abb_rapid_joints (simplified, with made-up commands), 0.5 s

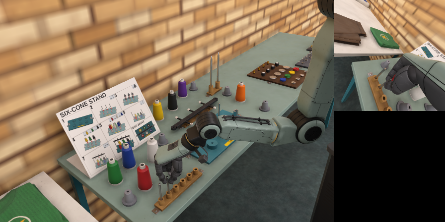R joints -77 1 105 -10 -66 15, 217 508 921, 4 7 -100, 46 88 8, 0, tips 19 45 148, 22 67 150, 8 53 80, -13 49 71. Torso joints 774. Base. Camera -505 753 1667, 80 -29 -52, -38 -92 -7
MoveAbsJ [-76.6,1.1,104.9,-10.3,-65.6,15.2], v10, fine, tool0;
g_MoveTo 0.0;
Set_thumb [19.3,45.1,148.3];
Set_index [21.8,66.7,150.4];
Set_middle [8.4,52.7,79.7];
Set_ring [-13.5,49.2,71.0];
Set_torso [773.5];
Set_base [0.0,0.0,0.0];

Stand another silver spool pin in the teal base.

MoveAbsJ [-70.9,-1.0,115.5,-4.3,-72.8,6.1], v150, fine, tool0;
g_MoveTo 0.4;
Set_thumb [20.5,55.1,145.3];
Set_index [23.2,56.6,147.1];
Set_middle [8.4,53.7,76.1];
Set_ring [-13.5,51.2,67.3];
